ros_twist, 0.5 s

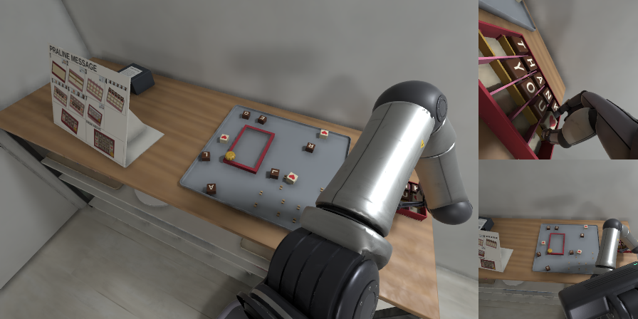R -52 -658 833, -16 -27 -95, 34 -92 20, 15, tips 13 19 105, 13 55 106, 6 37 57, -8 34 51. Base. Head -46 52. Camera 102 -57 1425, 43 -44 -78, -72 -70 0

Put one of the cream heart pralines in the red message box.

twist: {linear: {x: 0.000, y: 0.000, z: 0.002}, angular: {x: 0.00, y: 0.00, z: 0.00}}
gripper: {position: 0.017}
thumb: {thumb_x: -0.002, thumb_y: -0.021, thumb_z: 0.004}
index: {index_x: -0.001, index_y: 0.018, index_z: 0.003}
middle: {middle_x: 0.000, middle_y: 0.000, middle_z: 0.001}
ring: {ring_x: 0.000, ring_y: -0.002, ring_z: 0.000}
cmd_vel: {linear: {x: 0.000, y: 0.000}, angular: {z: 0.000}}
head: {pan: 0.00, tilt: 0.00}
